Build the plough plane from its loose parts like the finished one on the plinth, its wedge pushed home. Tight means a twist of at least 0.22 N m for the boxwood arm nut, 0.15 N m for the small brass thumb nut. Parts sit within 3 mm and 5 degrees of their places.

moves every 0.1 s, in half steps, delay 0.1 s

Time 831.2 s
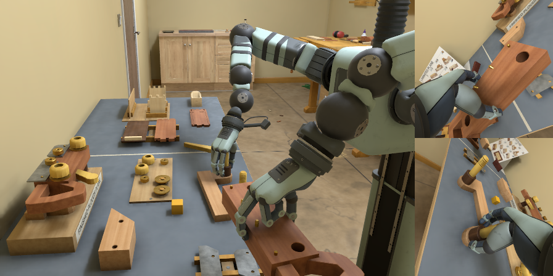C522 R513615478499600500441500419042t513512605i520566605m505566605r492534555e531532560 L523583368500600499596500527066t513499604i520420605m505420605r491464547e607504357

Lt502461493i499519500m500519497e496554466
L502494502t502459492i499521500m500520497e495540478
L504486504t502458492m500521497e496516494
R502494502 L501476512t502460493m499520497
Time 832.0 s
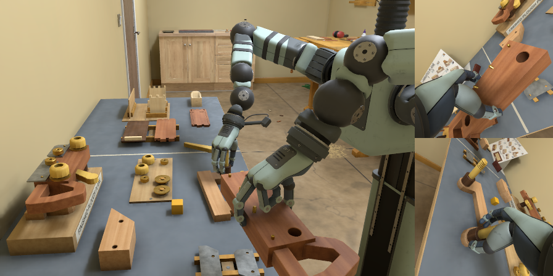C522 R513612478499600500441500419042t513512605i520566605m505566605r492534555e532530560 L522579373500600499596500527066t513499604i520420605m505420605r491464547e605512352

R502432502 L482502591t503458492i499522500m499521497
R501432510 L482506595498502500500i499521500m499521497
R500438526500502500500 L484506593t502460493i499520500m499520497
R499448546500504500500 L484504593
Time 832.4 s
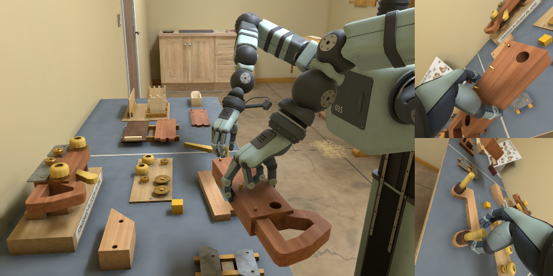C522 R513599479499600500441500419042t513512605i520566605m505566605r492534555e536523562 L518580392500600498597500526066t513499604i520420605m505420605r491464547e592503362

R498462568500508500500 L484504595498500500500
R495474584500510500500e558540568 L482506595
R494480596500510500500 L482506593
R494482600502512500500 L482506591498502500500
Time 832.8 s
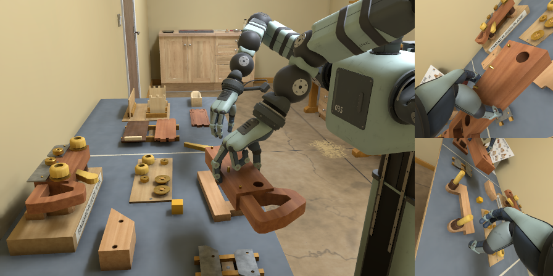C522 R512590492499600500437500422042t513512605i520566605m505566605r492534555e548526575 L515582412501600497597500526066t513499604i520420605m505420605r491464547e577497379

R494482598502512500500 L482506591
R494482592502510500500 L482506589
R495484582502510500500 L482506589
R498488566502508500500 L485506585498500500500
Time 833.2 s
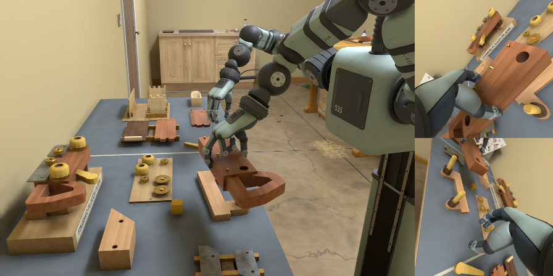C522 R510587514500600500431500428042t513512605i520566605m505566605r492534555e562540587 L511584432501600496597500525066t513499604i520420605m505420605r491464547e567496398

R499490544500506500500 L485504577
R500494524 L490502562
R501496508502502500500 L493500542500502502500
L497500522
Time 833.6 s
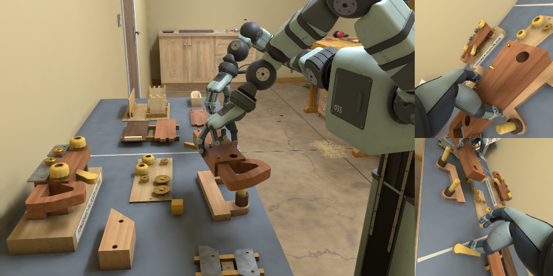C522 R509585525500600499428499431042t513512605i520566605m505566605r492534555e568548590 L507586450502600495597499525066t513499604i520420605m505420605r491464547e562498414

hold
hold
hold
hold
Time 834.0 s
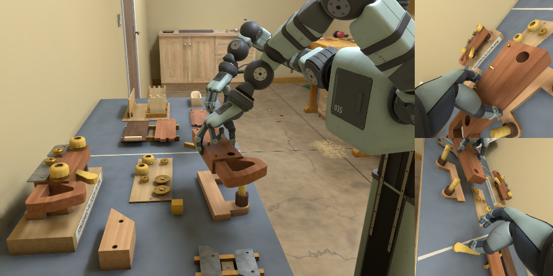C522 R509585525500600501428500431042t513512605i520566605m505566605r492534555e567548589 L507587453501600495597500524066t513499604i520420605m505420605r491464547e562498417

hold
L504496498
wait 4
L502496498
L502496494
hold
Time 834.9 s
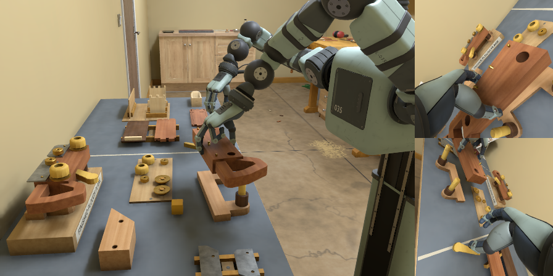C522 R509585525500600500428500431042t513512605i520566605m505566605r492534555e567548589 L507586453501600495597500524066t513499604i520420605m505420605r491464547e562498417

hold
hold
R497502490t500499500i500501500m500501500 L510498503
R487506479t500496500i500505500m500505500 L520498505500502500500
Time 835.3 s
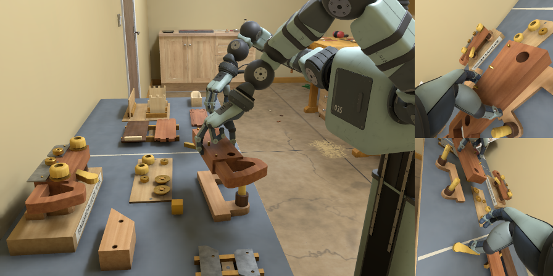C522 R509585524500600500428500431042t513512605i520566605m505566605r492534555e567548589 L507586452501600495597500524066t513499604i520420605m505420605r491464547e562498416

R474512464500502500500t500494500i500506500m500506500 L530500508500506500500
R461518447 L537500510500506500500
R450524433500504500500 L535504510500506498500
R444528426 L528508508
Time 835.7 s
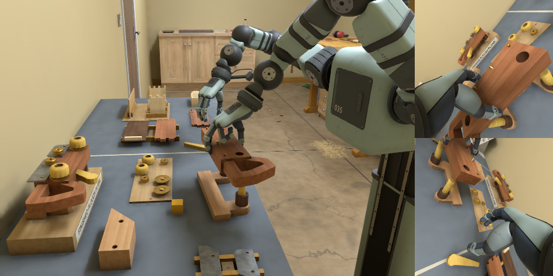C522 R502588516500600501427501432052t513507605i520572605m505572605r492534555e561539586 L513587454501600495598500521066t513499604i520420605m505420605r491464547e563497417

R443530424498504502500 L516512505500502500500
R441530422498504502500e422468431 L508514502
R441528422500504502500 L504514500
R443528422500504502500 L504516498
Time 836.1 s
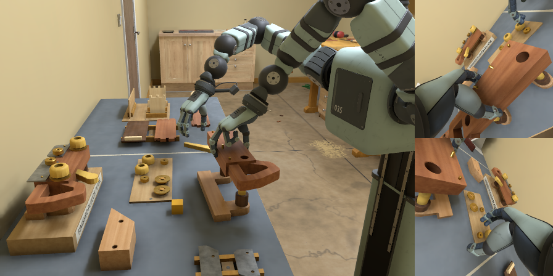C522 R489595500500600501425501434053t513506605i520572605m505572605r492534555e545527573 L515590456501600495598500519066t513499604i520420605m505420605r491464547e563497418

R443528422498504502500 L504520496
R445528424 L504524498
R448528431500504500500 L502528498
R454526437 L502532498
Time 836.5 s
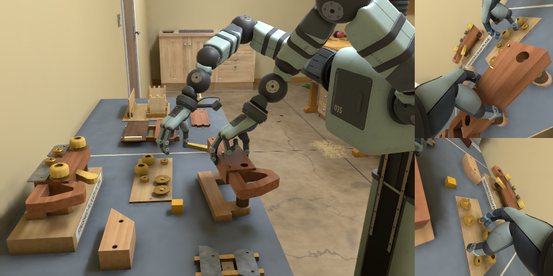C522 R475602484500600501423500436053t513506605i520572605m505572605r492534555e530525555 L516596455501600495598500519066t513499604i520420605m505420605r491464547e560500420

R465524452500502502500 L502534498
R478520469 L504534500t503460493
R491512485 L504526500
R500506496 L504516500
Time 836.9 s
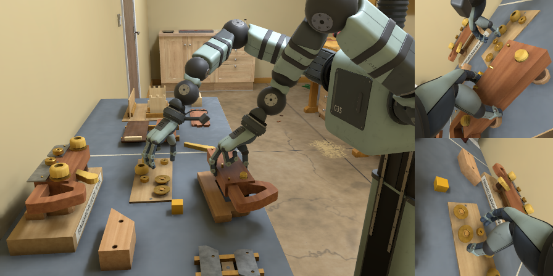C522 R468607475500600501422501437053t513506605i520572605m505572605r492534555e523528543 L516604455501600495598499519066t513499604i520420605m505420605r491464547e557504422

hold
hold
hold
R502506498500502500500 L502498498t501479499i499510501m500510499
R502514498 Lt499500500i500500501m500501500
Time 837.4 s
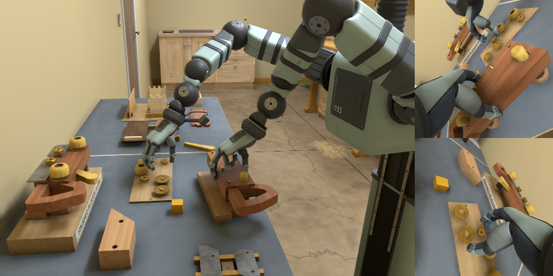C522 R468608475500600501422500437053t513506605i520572605m505572605r492534555e523528542 L516605455501600495598500519066t513499604i520420605m505420605r491464547e556506423

R504524496e492524498 Lt500501500i500499500m500499500
R504532496498500500500e490528495 L504496498500498500500
R502536498e490528493 Lt500499500i500500499m500499500
R502532496 L504498498500498500500t500500501i500499500m500499500
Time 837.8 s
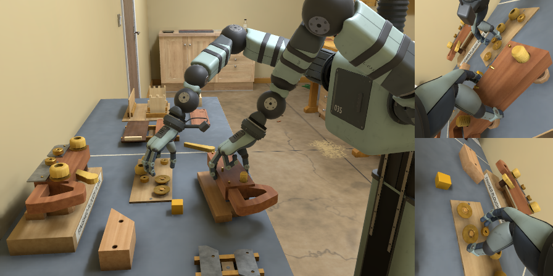C522 R468612474500600500422500438053t513506605i520572605m505572605r492534555e522532542 L515605455501600495598500519070t513502604i520418605m505419605r491464547e556506423

R502528496 Lt500504500i500495500m500495500
R504524498 L502498498t500509499m500491500r500501504
R502516500 L502490500i500495499m500493500e498502496
R502510500 L502476500t500497500i500503500m500503500r500502508e505494490
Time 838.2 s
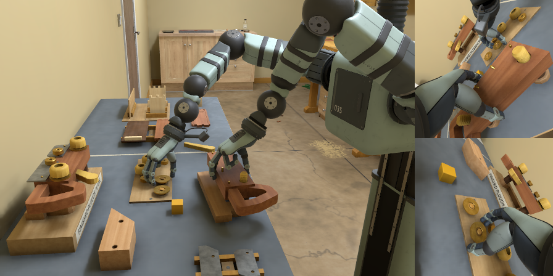C522 R468620474500600500422500438053t513506605i520572605m505572605r492534555e521536541 L516605455502600495598499520080t513506604i520413605m505413605r491464548e556506423

L502460496t500489501i500507501m500509500e515480485
L503446490t500487501i500511501m500511500e521470477
Rm500501501 L504446472t500488500i500511500m500511500e525470459
Rm500502501 L505456452502502500500t500496500i500510500m500510500
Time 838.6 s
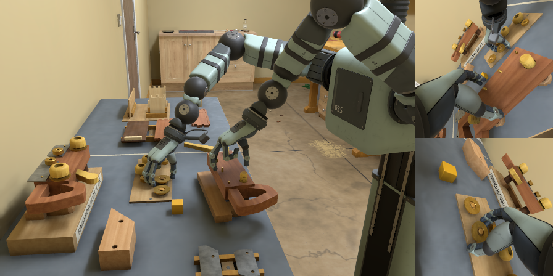C522 R468620474499600499422499438054t513506604i520572605m505572605r492534555e520536541 L516597455501600495598500520067t513499605i520420606m505419605r491466555e559501420

Rt500501500 L507476426502504500500t500496500i500503500m500505500
L508490406502506500500t500499500i500499500m500501500
L509498396502506500500t500491500i500502500m500502500r500500499
L509504392502506500500t499500500i500500499r501500500
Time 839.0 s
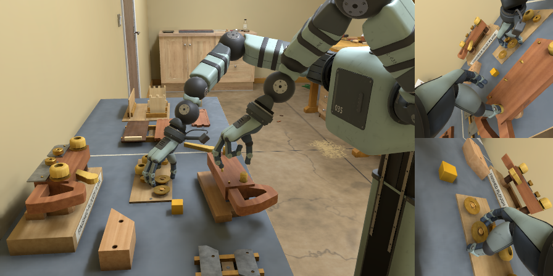C522 R468620474499600499422499438054t513506604i520572605m505572605r492534555e520537541 L516591440501600496598500518053t513493605i520427606m505427605r491466556e564497404

L509510392502506500500t500498500i500501500r501500500e538524380
Rm501503502 L509514392502506500500t500503500i500501500r500500501e544536380
L509524396502506500500r499500500
L508534400502506500500
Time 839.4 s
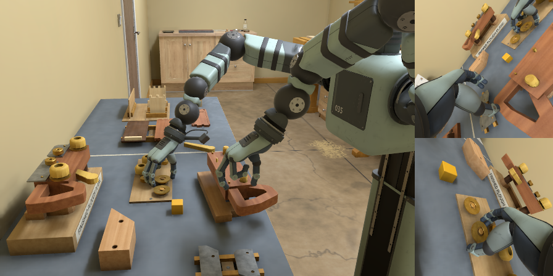C522 R468620474499600499422499438054t513505604i520572605m505572605r492534555e521537541 L518593417500600498599500513049t513491605i520428605m505429605r492466556e573501379

Rm501504501 L508546410502506500500
Rt499502500 L507554420502506500500
Rm500505501 L506552440
L504542460500502500500
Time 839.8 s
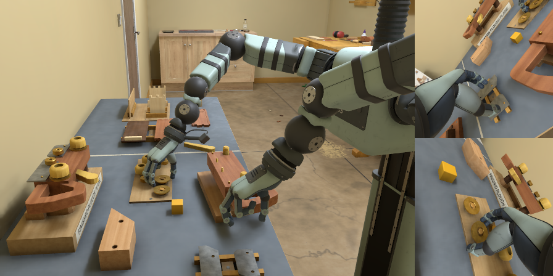C522 R468620474499600499422499438054t513505604i520572605m505571605r492534555e521537541 L519602397500600500600500509050t513492605i520429605m505429605r491466556e583513359

L501524480
L500512494
Rm501506501
hold
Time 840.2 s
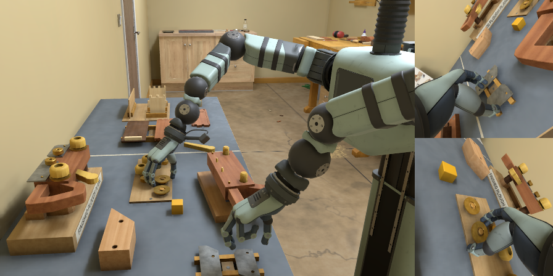C522 R468620474499600499422499438053t513506604i520572605m505572605r492534555e521537541 L519608392500600500600500508050t513492605i520429605m505429605r491466556e585519355

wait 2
Rm501506501
L500500502
L500500504
Rm501506501
hold
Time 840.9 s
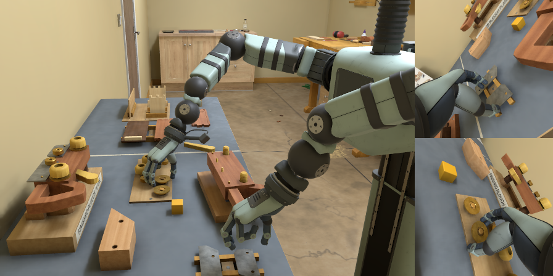C522 R468620474499600499421499438053t513506604i520572605m505572605r492534555e521537541 L519609392500600500600500508050t513492605i520429605m505429605r491466556e584519355

Rm501507501 L500500500
R502506500
R502498500500502498500
R502492498i500498500m500501501
R502492498t501500500i500494500m500493500
Rt500499500m499489499
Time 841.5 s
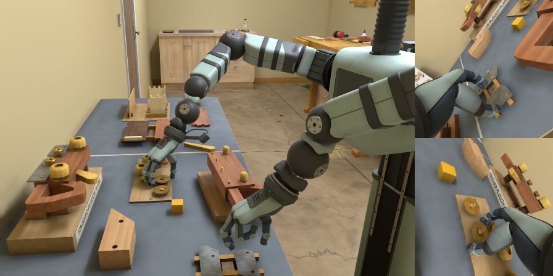C522 R468620474500600499421499439055t512507604i520572605m506577606r492534555e521536541 L518609392500600500600500508050t513492605i520429605m505429605r491466556e584519355

Ri500495500m500489499
R504496502500498500500i500495500m500495499
Rt500501500i499500500m500499500
R502498502500498500500t500503500i499500500
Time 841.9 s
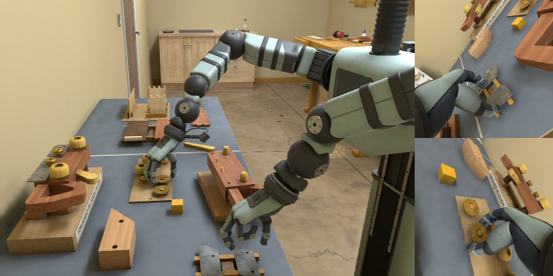C522 R468619474500600499421500438046t512506604i520565605m506564605r492534555e521536541 L519609392500600500600500508050t513492605i520429605m505429605r491466556e585519355

Rt500501500i500499500m500499500
R502500502500498500500t500504500i500497500m500497500
R502500500t500505500
Rt500505500
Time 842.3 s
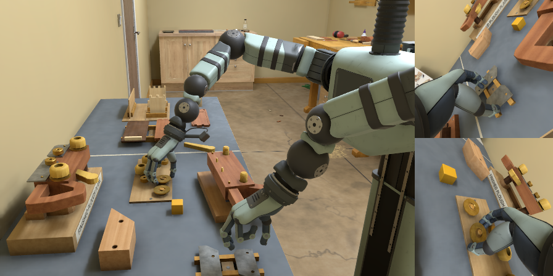C522 R468619474500600500422500437043t512508604i520564605m505564605r492534555e521536541 L519609392500600500600500508050t513492605i520429605m505429605r491466556e585519355

R502498500t500502500
hold
Rr500500499
hold
R502498502
Rr500500499
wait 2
R500490502
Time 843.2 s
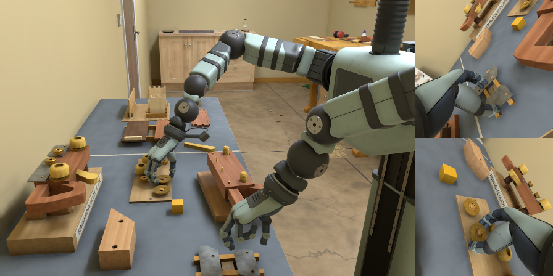C522 R468619474500600500422500437040t512510605i520563605m505563605r492534554e521536541 L519609392500600500600500508050t513492605i520429605m505429605r491466556e585519355

R502478502
R508460499
R516446493
R531436482
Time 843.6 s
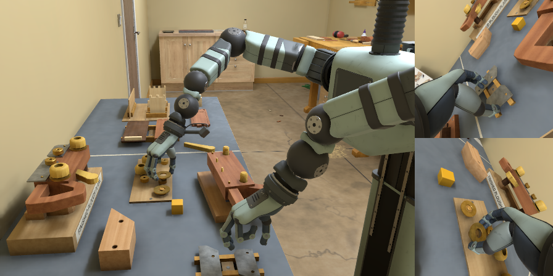C522 R469615474500600500422500437040t512510605i520563605m505563605r492534554e522533542 L518609392500600500600500508050t513492605i520429605m505429605r491466556e585519355

R548436471502502500500
R565438460
R575444453500502500500
R581454449500504500500e506466470
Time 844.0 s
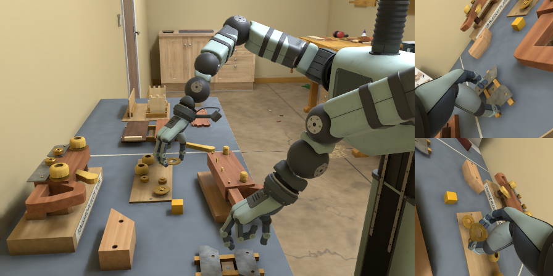C522 R478601468500600500422500438040t512510605i520563605m505563605r492534554e524524540 L519609392500600500600500508050t513492605i520429605m505429605r491466556e585519355

R581462449
R583474447500502500500
R588484445500502498500
R590490446500504498500
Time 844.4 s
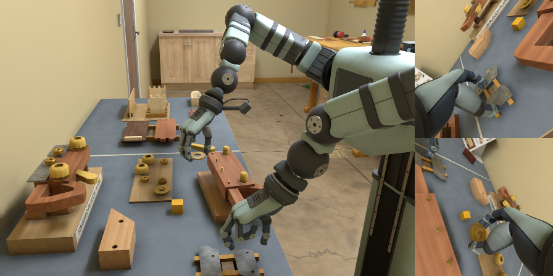C522 R495593456499600500420499440040t512510605i520563605m505563605r492534554e526516532 L519609392500600500600500508050t513492605i520429605m505429605r491466556e584519355

R588492445
R581498449500502500500
R571502456500502500500e510490429
R552504471
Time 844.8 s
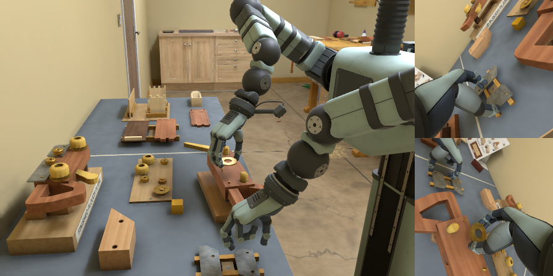C522 R513592444500600500419500441040t512510605i520563605m505563605r492534554e528509516 L519609392500600500600500508050t513492605i520429605m505429605r491466556e584519355

R531504484
R514502495
hold
hold
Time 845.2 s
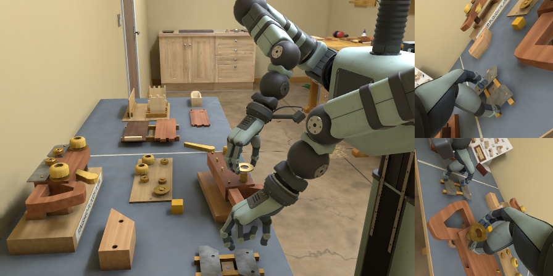C522 R521593439500600500419500442040t512510605i520563605m505563605r492534554e530508508 L519609392500600500600500508050t513492605i520429605m505429605r491466556e584519355

hold
hold
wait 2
R502504502
R500510502498502502500
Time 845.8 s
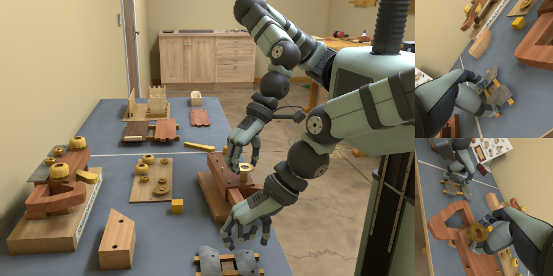C522 R521593439500600500419500442040t512510605i520563605m505563605r492534554e530508508 L519609392500600500600500508050t513492605i520429605m505429605r491466556e584519355

R500514502
R502516504500500502500
R502514504
R502508502
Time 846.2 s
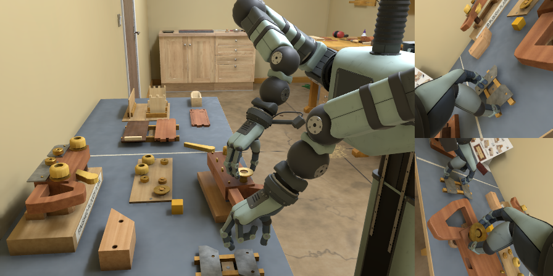C522 R520596439499600500418499442040t512510605i520563605m505563605r492534554e529510507 L519609392500600500600500508050t513492605i520429605m505429605r491466556e584519355

hold
R502500502
hold
hold
R502504502 L500508500500502500500t500502500i500498500m500498500
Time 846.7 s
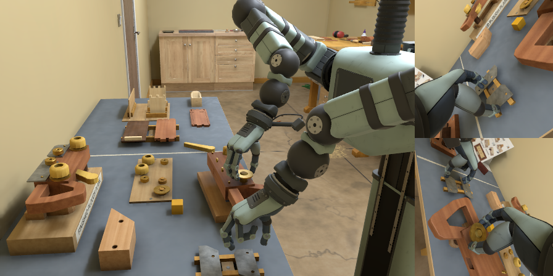C522 R520597439499600500418499442040t512510605i520563605m505563605r492534554e529510506 L519609392500600500600500508050t513492605i520429605m505429605r491466556e584519355

R502508502t501502500 L498518496
R500510502 L499530492498502500500
R500510502t500501500 L497536492
R502506502 L498536496500502500500e491530491
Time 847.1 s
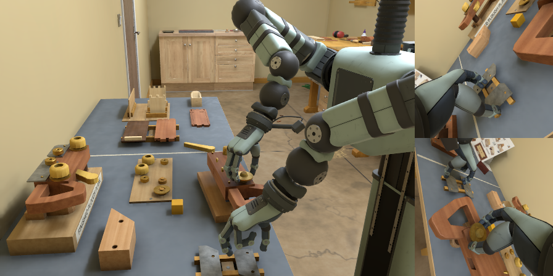C522 R520599439499600500418499442040t513510605i520563605m505563605r492534554e528511505 L518613391500600500600500507053t513494605i520428605m505428605r491466556e583521355

Rt499500500i500501500m500501500 L500530500
R502498502500498500500t500499500 L502522502
Rt500499500i500502500m500502500 L502514502
R502498504500498500500t500498500i500502500m500502500
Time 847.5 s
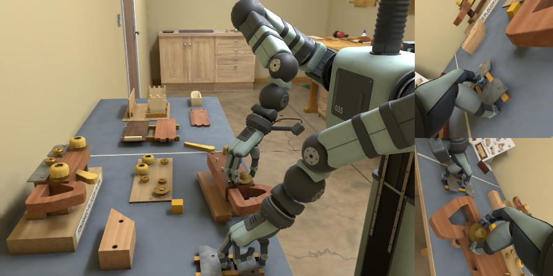C522 R520600439499600500419499442041t512509605i520564605m505563605r492534554e528512505 L517620390500600500600500506053t513494605i520428605m505428605r491466556e582526354

Rt500496500i500506500m500507500r500500501
R500492502i500506500m500507500
R498482502t501500500i500503500m500503500 Lm500498501
R492470505t501499500i500504500m500504500r500500501 Li500499500
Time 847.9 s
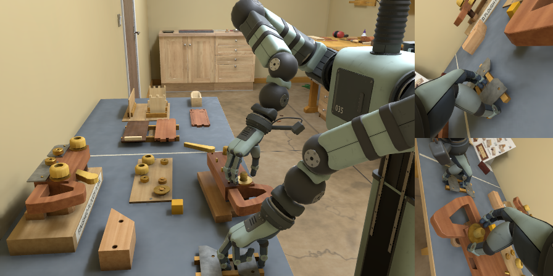C522 R520599439499600500419499441050t512506605i520569605m505569605r492534554e528512506 L517620390499600500600501506053t513494605i520428605m505429605r491466556e581527353

R479464511 Lm501497501
R457470519498498500500
R436478528
R420492535e482524561 Lm500497501
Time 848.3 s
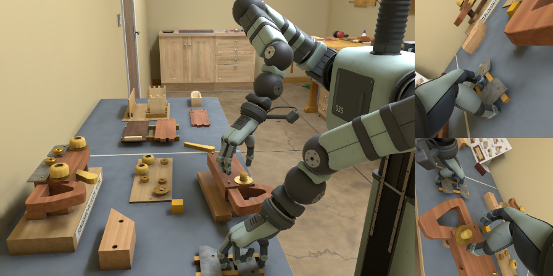C522 R515593441499600499420499440054t513506605i520572605m506572605r492534555e528509513 L517620390499600500600501506054t513494605i520427605m505428605r491466556e581527353

R410502536500498500500e480532557 Lm500496501
R407512538e483534549
R407520538500498500500e483536541 Li501499500
R409530538e484540531 Lm501495501
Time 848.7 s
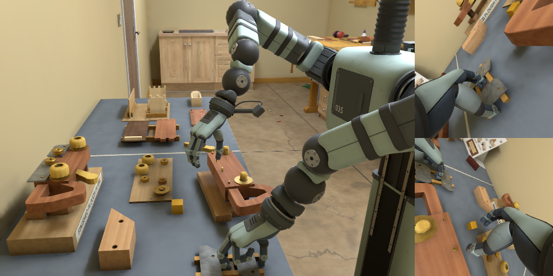C522 R497593448499600499420499439054t513506605i520573605m506573605r492534555e525515525 L517620390499600500600501506054t513494605i520427605m505428605r491466555e581527353

R412536537e485540521
R418540533500498500500e485542513
R428542530 Li500501500m501495501
R446540525
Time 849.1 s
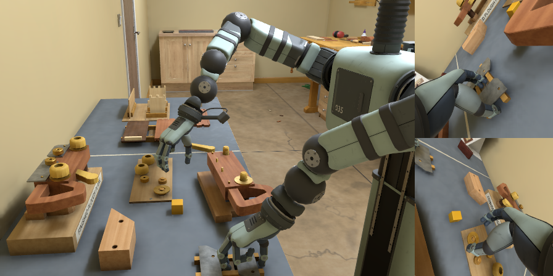C522 R480599455500600500421499439054t513506605i520573605m506573605r492534555e522523530 L517620390499600500600501506054t513494605i520426605m505428605r491466555e581527353

R465530516 Li499501500m501494501
R484520507500500500500
R496510502
hold
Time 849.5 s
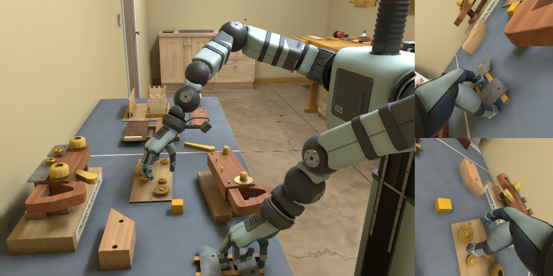C522 R469608460500600500421500438054t513506605i520573605m506573605r492534555e520529530 L517620390499600500600501506054t513494605i520427605m505428605r491466555e582527353

hold
hold
L508500502500502498500
L512494503i500502500m500499501
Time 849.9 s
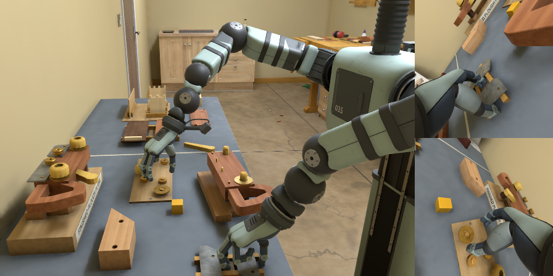C522 R469608460500600500421500438054t513506605i520573605m506573605r492534555e520529530 L517620390499600500600501506054t513494605i520427605m505427605r491466556e582527353

Lt500496500i500505500m500506500
L504496504t500493500i500508500m500511500
Lt500490500i500510500m500512500
L502496502500498500500t500490500i500505500m500505500
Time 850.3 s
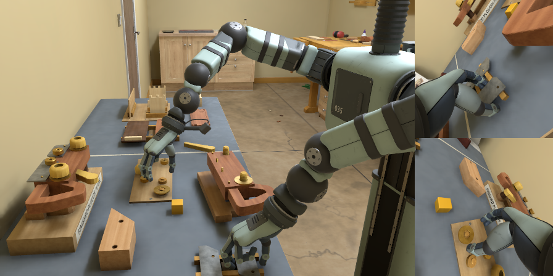C522 R469608460500600500421500438054t513506605i520573605m506573605r492534555e520529530 L519619390500600500600500506044t513489605i520433605m506433606r491466555e583526353

Lt500497500i500505500m500505500
Lt500500499i500501500m500502499
Lt500499499i500502500m500503499r500500498
L502498502500498500500t500496499i500502499m500503499
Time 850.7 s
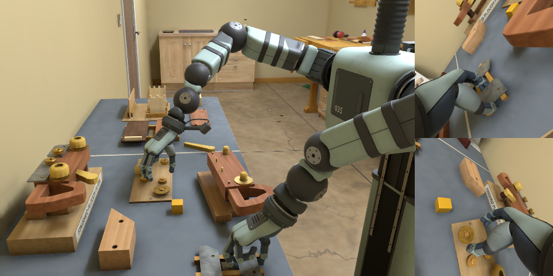C522 R469608460500600500421500438054t513506605i520573605m506573605r492534555e520529530 L519619390500600500600500506037t513487605i520437606m506437606r491466555e582526353

Lr500500498
Li500502500r500499498
hold
hold
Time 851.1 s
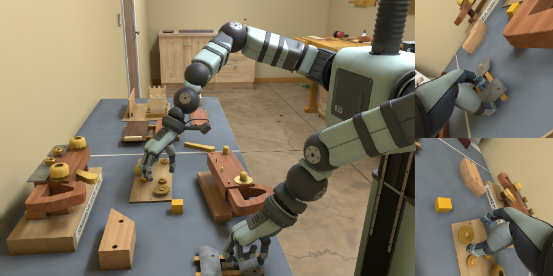C522 R469608460500600500421500438054t513506605i520573605m506573605r492534555e520529530 L519619390500600500600500507036t513486604i520438605m506438605r491466553e582526353

hold
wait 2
L504498502
hold
hold
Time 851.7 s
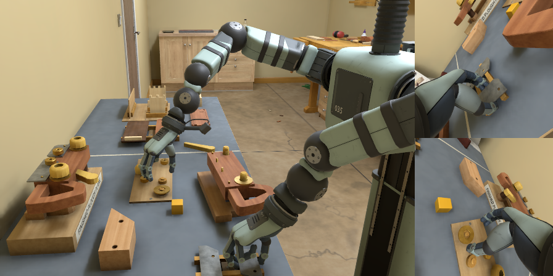C522 R469608460500600500421500438054t513506605i520573605m506573605r492534555e520529530 L519619391500600500600500507036t513486604i520438606m506438605r491465552e582526353

hold
Le500508496
Le505518490
Le507524488
R504498504 L502496500e507522490
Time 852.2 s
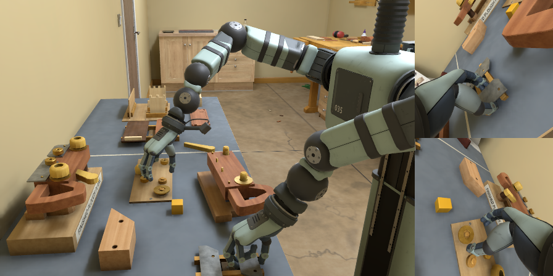C522 R469608460500600500421500438054t513506605i520573605m506573605r492534555e520529530 L519619391500600500600500507036t513486604i520438606m506438605r491465552e583527352

R509494513 L502488502e506508494
R518488527 L502476502
R529482548500498500500 L502458504
R538476567 L502442504
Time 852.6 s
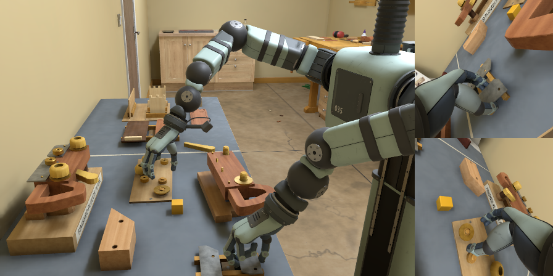C522 R471607462500600500421500438054t513506605i520573605m506573605r492534555e521528533 L519617390500600500600500507036t513486604i520438606m506438605r491465552e585529351

R547472579500496500500 L502430504
R553468583 L499426508
R555468586500496500500e548498591 L497432518
R553468585 L494444534500498500500
